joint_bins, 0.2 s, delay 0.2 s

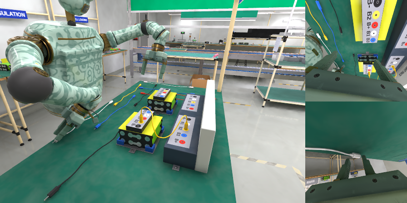R joints 94 40 -127 135 133 -124 89, 206 -298 25, -43 -60 -67, 81 -59 1, 35. L joints 124 37 -111 102 147 -80 150, 475 104 211, -12 -34 -93, 95 -32 -1, 110. Torso joints 267. Base. Camera 752 -695 431, -29 86 -41, 95 32 1

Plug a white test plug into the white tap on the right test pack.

126 128 128 127 126 128 127 81 128 128 128 128 128 128 128 255 128 128 128 128
